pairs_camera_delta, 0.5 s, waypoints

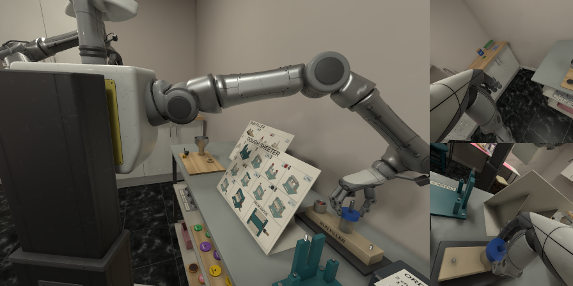R 432 218 619, -4 96 29, -97 -11 22, 46, tips 13 19 134, 26 81 136, 7 81 136, -11 45 62. L -539 -379 1065, -4 96 29, -7 28 -96, 104, tips 9 10 133, 25 -112 135, 7 -113 135, -11 -113 131. Base. Camera 491, 4 -96 -29

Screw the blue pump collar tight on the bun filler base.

R: position x=+0 y=+0 z=+0 rotation rx=-2.4 ry=+60.5 rz=+18.1 grip=-16 thumb thumb_x=+1 thumb_y=+14 thumb_z=-2 index index_x=-1 index_y=-6 index_z=-1 middle middle_x=+0 middle_y=-4 middle_z=-2 ring ring_x=+0 ring_y=+0 ring_z=-1 | L: position x=+0 y=+0 z=+0 rotation rx=-0.1 ry=+0.0 rz=+0.0 | base forward=+0 left=+0 turn_left=+0.0
